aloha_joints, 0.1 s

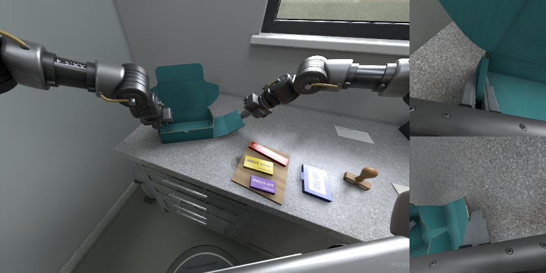R joints 117 48 -120 105 -39 8 -21, 618 -248 53, 42 45 -79, -3 -86 -51, 0. L joints 119 12 -123 103 -55 -14 -2, 639 105 37, 59 -5 -80, -2 -100 4, 9. Torso joints 635. Base. Head -8 44. Camera 132 -11 424, 71 -10 -70, -14 -99 0
[2.076, 0.213, -2.145, 1.794, -0.956, -0.249, -0.028, 0.08, 2.043, 0.846, -2.092, 1.824, -0.676, 0.140, -0.364, 0.00, 0.635, 0.000, 0.000, 0.000, -0.141, 0.770]

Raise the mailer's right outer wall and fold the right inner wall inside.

[2.070, 0.168, -2.172, 1.770, -0.974, -0.246, -0.037, 0.04, 2.083, 0.800, -2.070, 1.855, -0.714, 0.065, -0.303, 0.00, 0.635, 0.000, 0.000, 0.000, -0.141, 0.769]
